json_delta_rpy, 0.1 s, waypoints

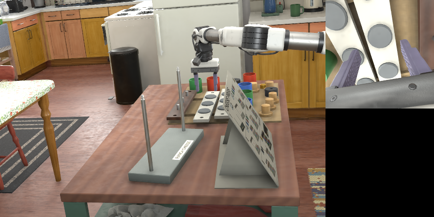R 811 -264 961, 0 0 -100, 100 -3 0, 64. Base. Camera 570 1563 1501, 22 -92 -31, -97 -20 -10

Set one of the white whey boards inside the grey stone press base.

{"arm": {"position": {"x": 0.0, "y": 0.0, "z": -13.0}, "rotation": {"roll": -0.1, "pitch": -0.1, "yaw": -0.5}}, "base": {"forward": -0.6, "left": 0.2, "turn_left": 0.0}}
